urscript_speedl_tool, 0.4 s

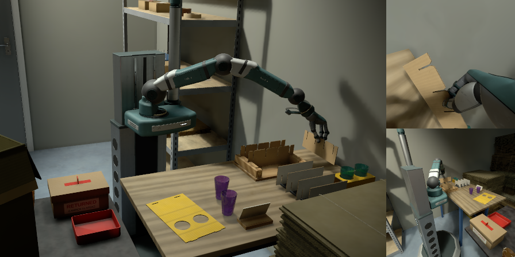R 609 642 1686, 15 92 -37, 93 0 38, 0, tips 15 40 124, 21 53 126, 4 53 125. Base. Camera 760, 1 34 94, 100 -4 0

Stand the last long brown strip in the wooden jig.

speedl(in_tool([-0.093, -0.034, -0.180, 0.03, 0.03, 0.07]), a=5)
rq_move(255)
set_thumb([0.000, 0.000, 0.000])
set_index([0.000, 0.000, 0.000])
set_middle([0.000, 0.000, 0.000])
set_base([0.000, 0.000, 0.000])
